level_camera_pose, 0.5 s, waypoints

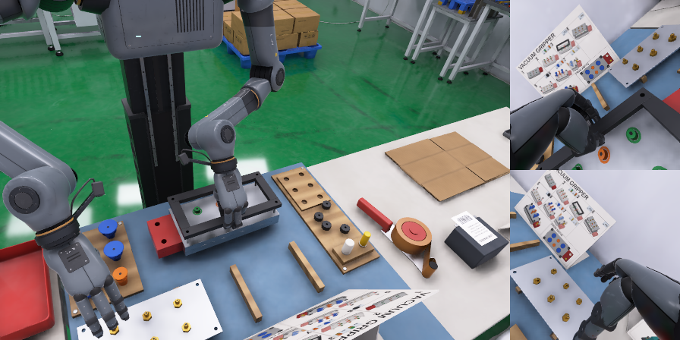R -224 628 312, 1 100 0, 67 0 -75, 96, tips 17 -13 122, 29 106 123, 6 107 125, -18 107 121. L -9 714 572, 0 100 4, -47 -4 88, 17, tips 16 -29 123, 25 -62 124, 6 -63 124, -14 -42 56. Base. Camera 821, 6 68 73, 100 -9 0
R444657328501600500567500425096t500500500i500500500m500500500r500500500 L498678393500600504453496588017t500500500i500500500m500500500r500500500 B500500500

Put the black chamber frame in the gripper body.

L498685393500600504453496588003t507456477i498523490m500521489r500499500 B500500501
